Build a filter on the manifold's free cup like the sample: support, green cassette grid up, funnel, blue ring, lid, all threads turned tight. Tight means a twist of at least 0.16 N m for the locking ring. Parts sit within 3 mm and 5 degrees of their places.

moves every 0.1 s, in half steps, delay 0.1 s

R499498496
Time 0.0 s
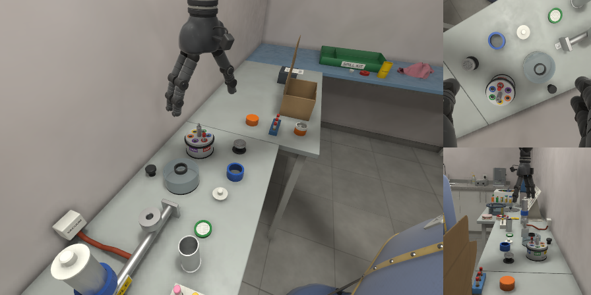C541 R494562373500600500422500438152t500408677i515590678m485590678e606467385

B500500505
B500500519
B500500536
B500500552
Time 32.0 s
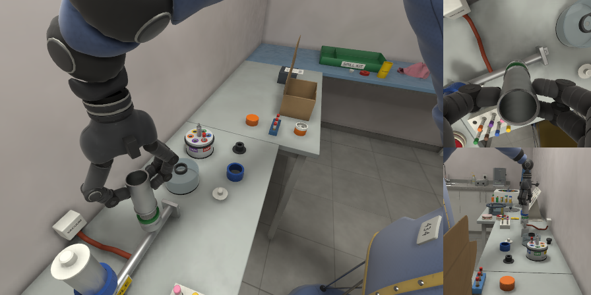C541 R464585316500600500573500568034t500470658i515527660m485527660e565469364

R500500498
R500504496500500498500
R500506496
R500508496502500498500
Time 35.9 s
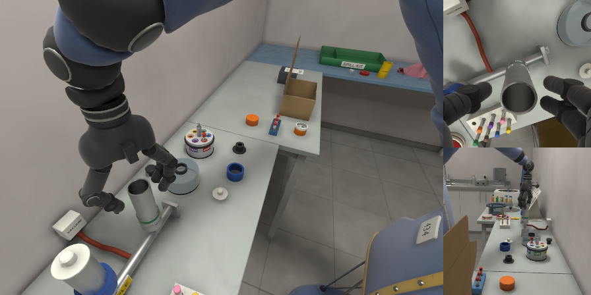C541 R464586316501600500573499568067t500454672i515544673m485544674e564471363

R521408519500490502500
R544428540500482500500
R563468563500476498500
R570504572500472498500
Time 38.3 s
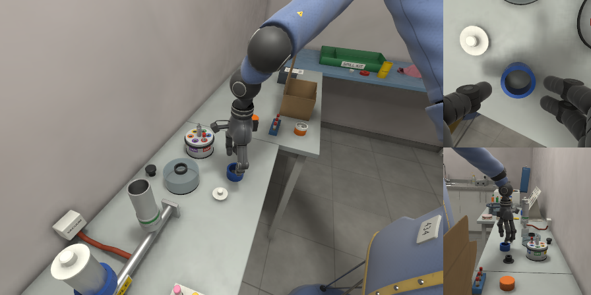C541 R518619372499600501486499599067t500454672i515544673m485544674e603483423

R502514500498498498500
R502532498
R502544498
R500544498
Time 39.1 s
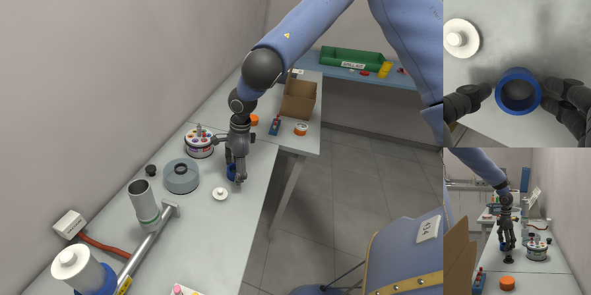C541 R518631372500600500486500599067t500454672i515544673m485544674e597490426

Re500498498
hold
hold
Rt500503496i500495494m500496494
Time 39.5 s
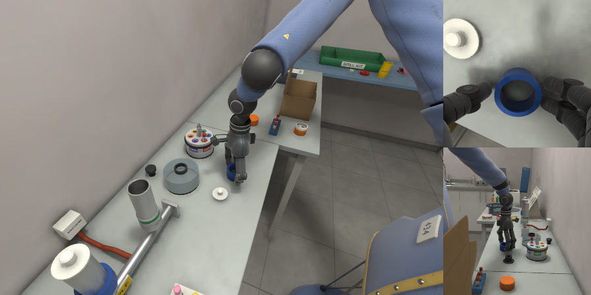C541 R518631372500600500486500599067t500454672i515544673m485544674e597489426

Rt500506492i500494492m500495492
Ri500495493m500495493
Rt500504494i500496492m500496492
Ri500496494m500496494
Ri500496495m500496495
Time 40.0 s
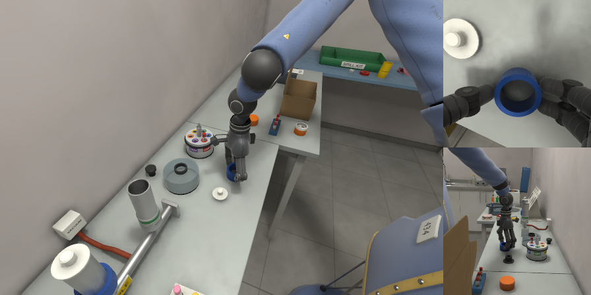C541 R518631373500600500486500599054t500461664i515537665m485537665e597489426

Rt500499505i500500501m500499501
Rt500504504i500498502m500498502
Rt500509502i500495501m500495501
Rt500511498i500493498m500494499
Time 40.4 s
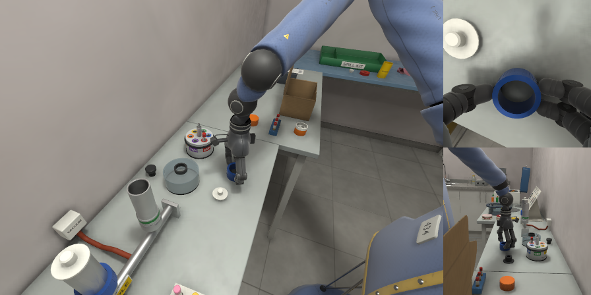C541 R518631373500600500486500599054t500459666i515535662m485535662e597489426

Rt500510496i500492495m500492495
Rt500510493i500492495
hold
Rt500511494m500494498
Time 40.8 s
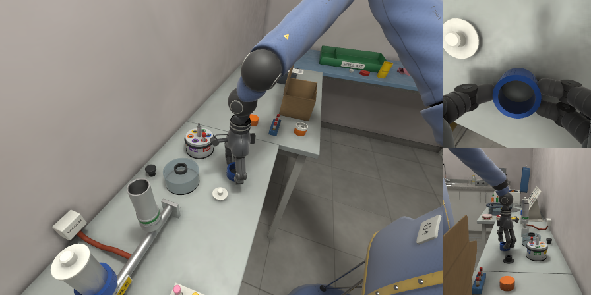C541 R518631373500600500486500599050t500462667i515533661m485534661e597489426

Ri500494498
R500494496
R498474492
R489450487
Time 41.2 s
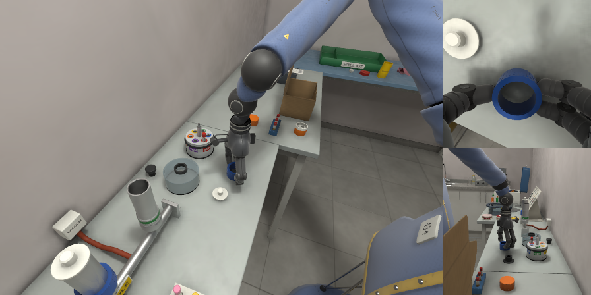C541 R518631372500600500486500599050t500462664i515534660m485534661e597489426

R474428469502496500500
R457418452502490500500e485458451
R447416443500486500500e477456441
R445416441500486500500
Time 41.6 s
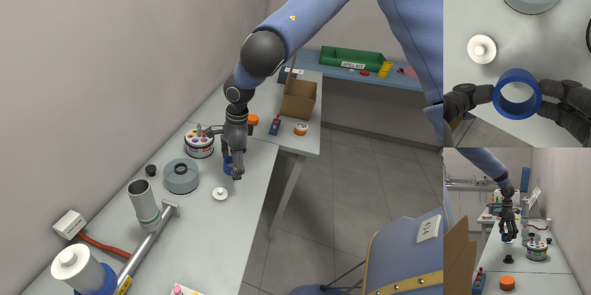C541 R513618367500600500482500598050t500462664i515534660m485534661e597483419

R443418439500486500500
R443422437500484500500
R441424437500482500500
R441424437500482500500
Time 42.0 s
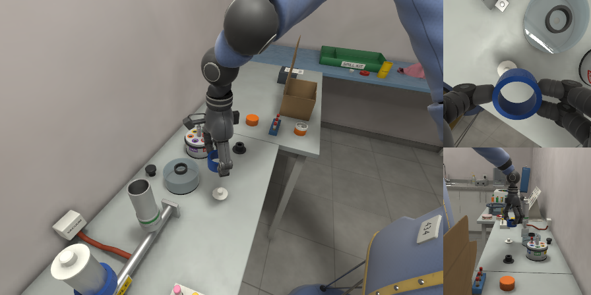C541 R501602355500600500472500596050t500462664i515534660m485534661e592474406

R440426435500484500500e470470428
R440430433500484500500
R438430431500482500500
R436432431500482502500
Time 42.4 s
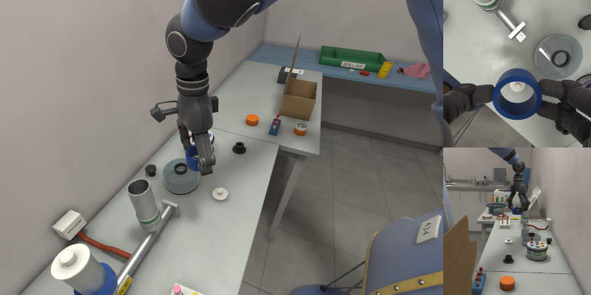C541 R489587342501600500460500592050t500462664i515534660m485534661e585468391

R434436429500484502500m500495499
R434442427500486502500
R430458424500486500500
R432478426500488500500
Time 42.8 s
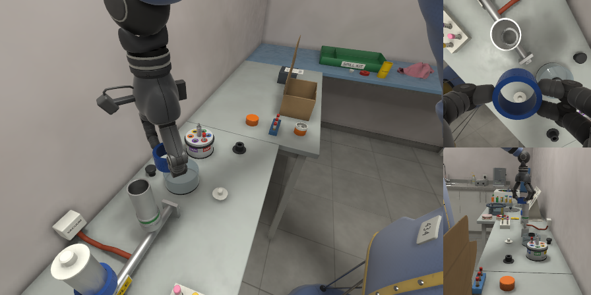C541 R475573328500600500450500586050t500462664i515534660m485534661e578464373

R449508445500492500500
R472530467500496502500
R491528488
hold
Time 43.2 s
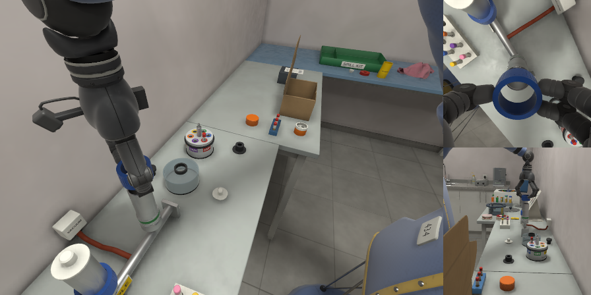C541 R464574316501600501444500583050t500462664i515534660m485534661e568466361

hold
hold
hold
hold
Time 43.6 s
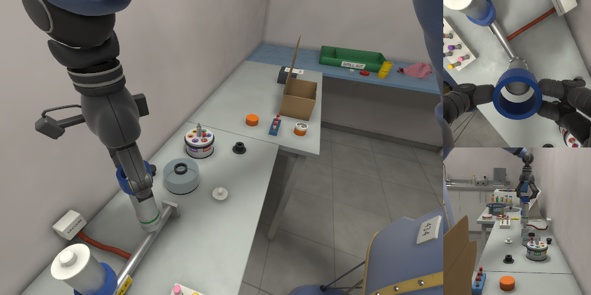C541 R464575316500600500444500583050t500462664i515534660m485534661e568467362

R500512498500500496500
R498528498502498494500
R498542496
R498544496
